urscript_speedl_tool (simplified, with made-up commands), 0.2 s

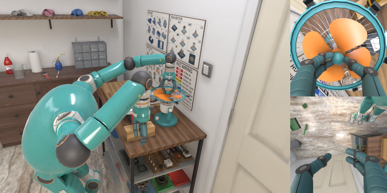R -1 490 632, 1 100 0, -29 1 96, 36, tips 0 -27 145, 12 26 147, -12 26 146. L 175 582 1266, 0 100 1, -99 0 16, 22, tips 0 20 145, 12 -20 146, -12 -19 147. Base. Camera 821, 1 44 90, 100 -3 0

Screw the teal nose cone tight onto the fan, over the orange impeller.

right: speedl(in_tool([0.000, 0.000, 0.000, 0.00, 0.00, 0.00]), a=5)
right: rq_move(183)
right: set_thumb([0.000, 0.000, 0.000])
right: set_index([0.000, 0.000, 0.000])
right: set_middle([0.000, 0.000, 0.000])
left: speedl(in_tool([0.000, 0.000, 0.000, 0.01, 0.00, 0.03]), a=5)
left: rq_move(241)
left: set_thumb([0.000, 0.024, 0.014])
left: set_index([0.000, -0.010, 0.003])
left: set_middle([0.000, -0.017, 0.005])
set_base([0.000, 0.000, 0.00])
